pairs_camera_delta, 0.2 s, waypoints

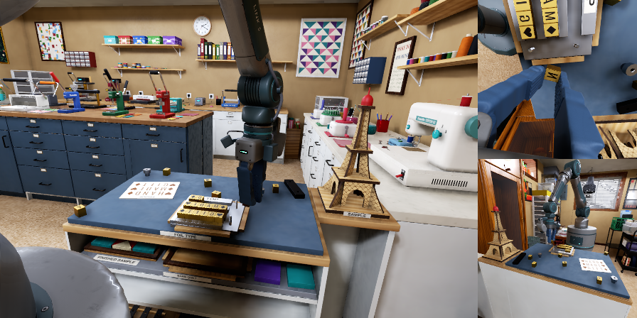R 36 91 584, -4 96 29, 51 -23 83, 21. Base. Camera 340, 3 -95 -30

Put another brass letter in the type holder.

position x=-37 y=-15 z=+19 rotation rx=-1.3 ry=-7.3 rz=-1.9 grip=-2 | base forward=+0 left=+0 turn_left=+0.0
